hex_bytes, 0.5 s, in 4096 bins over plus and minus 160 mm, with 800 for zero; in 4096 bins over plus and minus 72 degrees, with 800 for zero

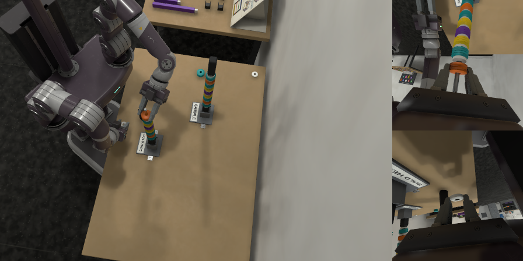R -274 1488 634, 21 70 68, -95 -3 32, 29. L -141 1221 561, -36 70 -61, 87 1 -50, 38. Base. Camera 1568, 4 93 38, 100 -4 0

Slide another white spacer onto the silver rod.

52267F2FB7CC7D9841CAA8257FB8188047FC7FF5CB800800800
